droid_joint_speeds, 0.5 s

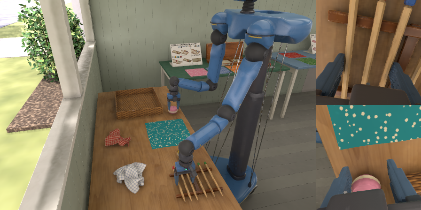R joints -4 -3 113 0 -109 -86, 410 -195 102, 0 0 -100, 100 -1 0, 60. L joints 27 28 56 0 -85 -119, 539 450 25, 0 0 -100, -100 4 0, 76. Torso joints 754. Base. Camera 843 1220 929, -19 -86 -48, -97 22 -2

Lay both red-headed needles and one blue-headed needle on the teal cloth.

[0.00, 0.00, 0.00, 0.00, 0.00, 0.00, 0.36, 0.00, 0.00, -0.01, 0.00, 0.01, 0.00, 0.26, 0.000, 0.000, 0.000, 0.000]
